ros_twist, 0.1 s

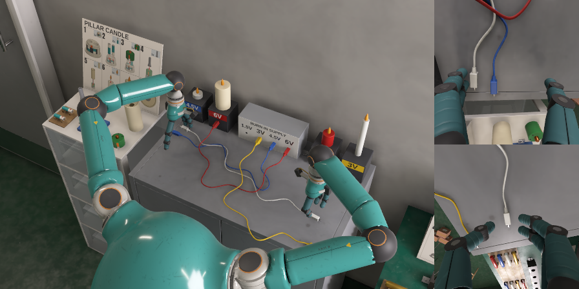R 451 -263 54, -1 -3 -100, 98 -20 0, 40, tips 0 -29 145, 12 28 147, -12 28 147. L 539 313 32, -10 -2 -99, -99 -2 10, 126, tips 0 76 145, 12 -74 147, -12 -74 147. Base. Camera -561 -539 1424, 59 36 -72, 50 -87 -3

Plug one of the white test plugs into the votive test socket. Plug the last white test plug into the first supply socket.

right_twist: {linear: {x: 0.000, y: 0.000, z: 0.000}, angular: {x: 0.00, y: 0.00, z: 0.00}}
right_gripper: {position: 0.040}
right_thumb: {thumb_x: 0.000, thumb_y: 0.000, thumb_z: 0.000}
right_index: {index_x: 0.000, index_y: 0.000, index_z: 0.000}
right_middle: {middle_x: 0.000, middle_y: 0.000, middle_z: 0.000}
left_twist: {linear: {x: 0.000, y: -0.001, z: 0.092}, angular: {x: 0.00, y: 0.00, z: 0.00}}
left_gripper: {position: 0.126}
left_thumb: {thumb_x: 0.000, thumb_y: 0.000, thumb_z: 0.000}
left_index: {index_x: 0.000, index_y: 0.000, index_z: 0.000}
left_middle: {middle_x: 0.000, middle_y: 0.000, middle_z: 0.000}
cmd_vel: {linear: {x: 0.000, y: 0.000}, angular: {z: 0.00}}
